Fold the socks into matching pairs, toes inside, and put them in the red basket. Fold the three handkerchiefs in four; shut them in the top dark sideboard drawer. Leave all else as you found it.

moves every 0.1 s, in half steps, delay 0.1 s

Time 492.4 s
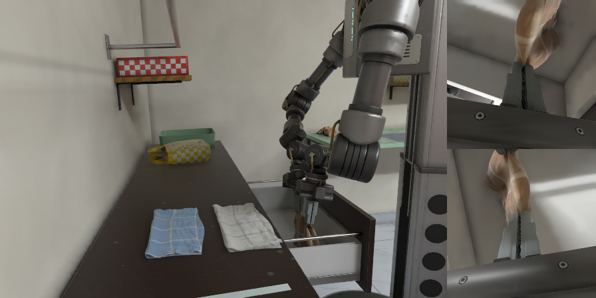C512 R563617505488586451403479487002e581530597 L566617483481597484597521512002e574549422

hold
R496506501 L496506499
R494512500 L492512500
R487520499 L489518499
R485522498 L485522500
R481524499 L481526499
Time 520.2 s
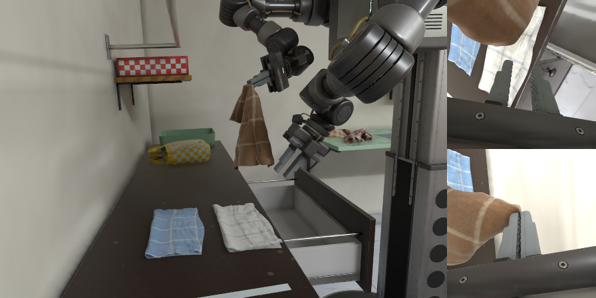C512 R520506477423531444473405485002e513439540 L537566453440580504578558522023e562499381

L464498546507512493500e558554503
L458498529505512495500e559550499
L453500508504510499500e565544498
L453500490502508500500e565538496
L453502474500506502500e563534494
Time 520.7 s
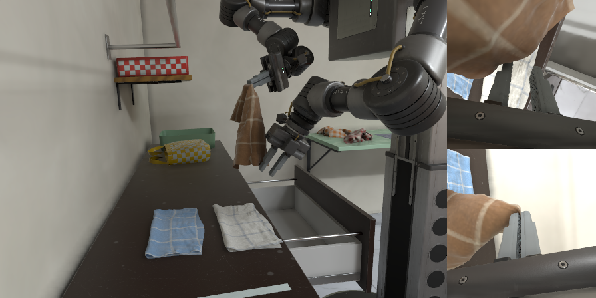C512 R520506477423531444473405485002e513439541 L526567460445583513583553516023e581516383

L456502462499504504500e559526495
L462506453497504506500e557522493
L468508450495502505500e553518493
L474508450493502505500e545516496
L480508453e537510497
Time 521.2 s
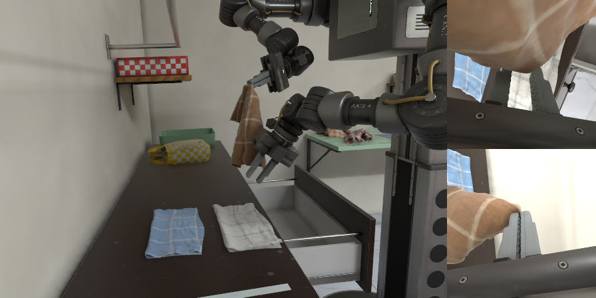C512 R520506477423531444473405485002e513439540 L518569451443582512582555513023e593521382

L487506462496500503500e529508496
L491504475e519504496
L496502487e510502499
Le504500499
hold
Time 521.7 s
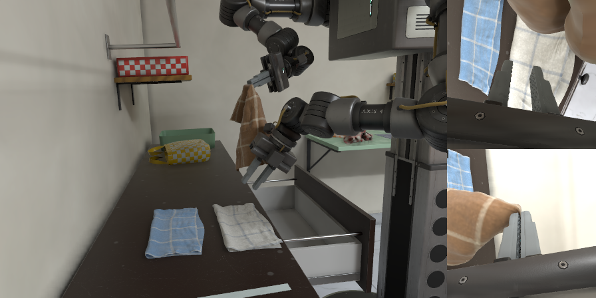C512 R520506477423531444473405485002e513439540 L515570443442581510581557511023e599522382

hold
hold
hold
hold
hold
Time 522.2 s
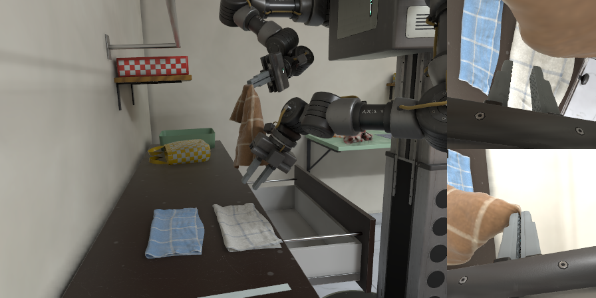C512 R520506477423531444473405485002e513439540 L515570444442581510581557511023e599522382

hold
hold
hold
hold
hold
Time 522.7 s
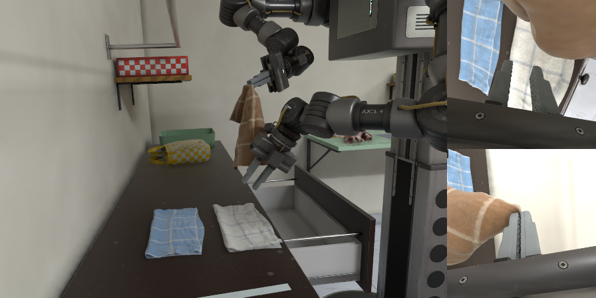C512 R520506477423531444473405485002e513439540 L515570444442581510581557511023e599522382

hold
hold
hold
hold
hold
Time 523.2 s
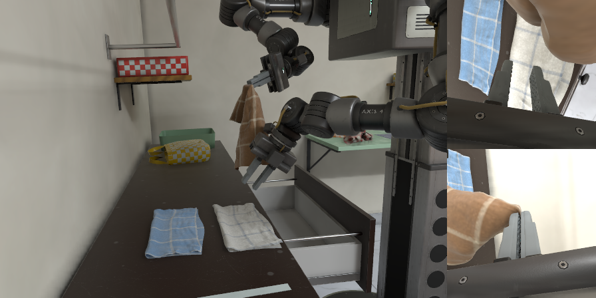C512 R520506477423531444473405485002e513439540 L515570444442581510581557511023e599522382

R502500498
R505500495498502498500
R509502491499504494500e497530520
R514502488497506492500e496548528
R516502484496506487500e497560536
